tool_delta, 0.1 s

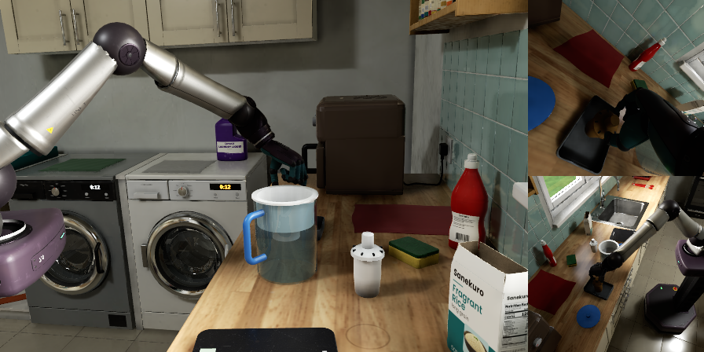R 52 321 1134, 0 100 0, 98 0 -22, 26, tips 15 18 124, 15 75 126, 6 44 72, -10 41 64, -21 39 58. Base. Camera 438, -1 24 97, 100 4 0

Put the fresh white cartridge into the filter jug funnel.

R500500486500500500499m501499502r500500502l500500501
